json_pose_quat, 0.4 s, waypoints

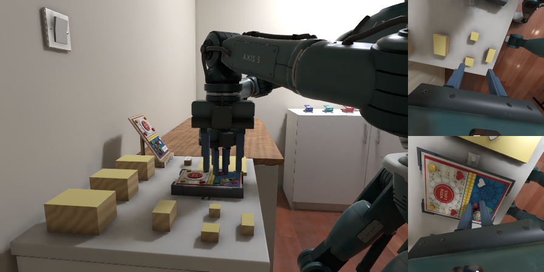R 464 -7 51, 0 0 -100, -87 -49 0, 17. L 449 213 138, 0 0 -100, -100 1 0, 50. Base. Camera 426 710 291, 11 -97 -19, -99 -12 0
{"right": {"position": [0.464, -0.007, 0.051], "rotation": [0.001, 0.862, -0.507, -0.001], "gripper": 0.017}, "left": {"position": [0.449, 0.213, 0.138], "rotation": [0.001, -0.703, 0.711, -0.001], "gripper": 0.050}, "base": [0.000, 0.000, 0.000]}

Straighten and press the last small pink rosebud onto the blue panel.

{"right": {"position": [0.463, -0.007, 0.043], "rotation": [0.001, 0.858, -0.514, -0.001], "gripper": 0.012}}
